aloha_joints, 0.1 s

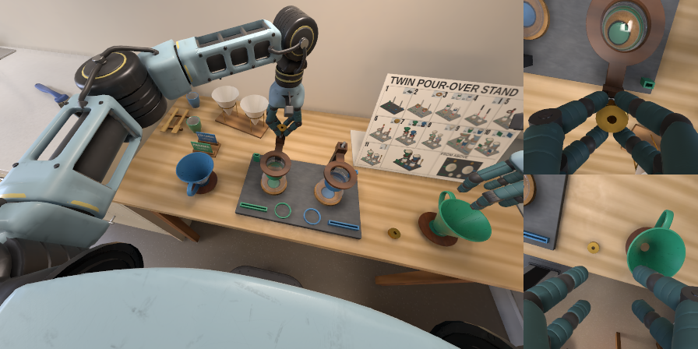R joints 115 90 -95 120 100 -106 104, 362 -381 1019, 0 0 -100, 30 -95 0, 40, tips 19 -28 131, 19 28 131, -19 29 131, -19 -28 131. L joints 94 16 -86 75 -87 97 159, 516 34 974, -2 0 -100, -16 99 0, 5, tips 19 11 131, 19 -10 131, -19 -10 131, -19 10 131. Torso joints 651. Base. Head 12 57. Camera 122 12 1337, 53 11 -84, 20 -98 0
[1.644, 0.272, -1.495, 1.311, -1.513, 1.686, 2.780, 0.04, 0.019, 0.011, 0.131, 0.019, -0.010, 0.131, -0.019, -0.010, 0.131, -0.019, 0.010, 0.131, 1.999, 1.568, -1.658, 2.100, 1.748, -1.857, 1.823, 0.35, 0.019, -0.028, 0.131, 0.019, 0.028, 0.131, -0.019, 0.029, 0.131, -0.019, -0.028, 0.131, 0.651, 0.000, 0.000, 0.000, 0.202, 1.001]

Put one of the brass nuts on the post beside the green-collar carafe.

[1.639, 0.281, -1.496, 1.327, -1.520, 1.671, 2.786, 0.03, 0.019, 0.011, 0.131, 0.019, -0.010, 0.131, -0.019, -0.009, 0.131, -0.019, 0.010, 0.131, 1.999, 1.568, -1.658, 2.100, 1.748, -1.857, 1.823, 0.36, 0.019, -0.028, 0.131, 0.019, 0.028, 0.131, -0.019, 0.029, 0.131, -0.019, -0.028, 0.131, 0.651, 0.000, 0.000, 0.000, 0.202, 1.001]
